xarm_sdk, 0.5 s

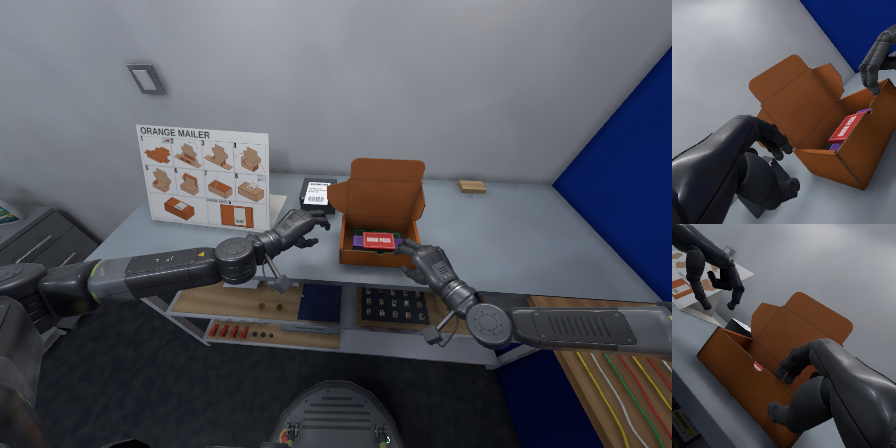R 416 -164 919, 63 31 -71, 64 31 70, 31, tips 15 24 124, 24 69 125, 6 70 125, -10 40 66, -21 39 60. L 476 52 952, 49 -42 -76, -56 52 -65, 31, tips 15 -24 124, 24 -70 125, 6 -70 125, -10 -40 66, -22 -39 59. Base. Head 1 45. Camera 86 1 1401, 69 1 -73, 2 -100 0
right.set_servo_cartesian([416.4, -164.0, 919.3, 135.3, -0.1, 115.9])
right.set_gripper_position(275)
right.move_thumb(15.1, 23.6, 124.1)
right.move_index(23.7, 69.4, 125.3)
right.move_middle(6.2, 69.9, 125.2)
right.move_ring(-10.4, 40.0, 66.2)
right.move_little(-21.4, 39.1, 59.9)
left.set_servo_cartesian([476.0, 51.9, 952.2, -139.7, 1.4, -132.1])
left.set_gripper_position(275)
left.move_thumb(14.6, -23.6, 124.0)
left.move_index(23.8, -69.8, 125.4)
left.move_middle(5.9, -69.5, 125.2)
left.move_ring(-9.7, -40.3, 66.1)
left.move_little(-21.6, -39.1, 59.3)
base.move(0.0, 0.0, 0.0)
head.move(0.9, 45.0)

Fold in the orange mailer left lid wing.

right.set_servo_cartesian([415.8, -164.8, 896.8, 135.3, 0.0, 115.8])
right.set_gripper_position(195)
right.move_thumb(15.2, 23.3, 124.4)
right.move_index(23.9, 69.8, 125.3)
right.move_middle(6.2, 70.1, 124.9)
right.move_ring(-10.5, 40.0, 66.2)
right.move_little(-20.7, 38.8, 59.6)
left.set_servo_cartesian([578.5, 97.0, 958.6, -149.0, 1.3, -145.8])
left.set_gripper_position(277)
left.move_thumb(14.7, -23.6, 124.1)
left.move_index(23.9, -69.3, 125.5)
left.move_middle(5.9, -69.3, 125.3)
left.move_ring(-9.7, -40.4, 65.9)
left.move_little(-21.4, -39.2, 59.3)
base.move(-0.1, -0.1, 0.0)
